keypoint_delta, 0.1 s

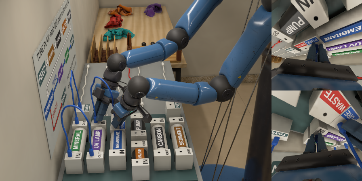R -169 753 1170, -36 87 -34, 70 1 -71, 13. L -91 754 1130, -38 86 33, -68 -2 -74, 13. Base. Camera 848, -1 48 88, 100 3 0

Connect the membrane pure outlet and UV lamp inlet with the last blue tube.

R500516495510504501489503518 L500514503509504499489503482 B500500500
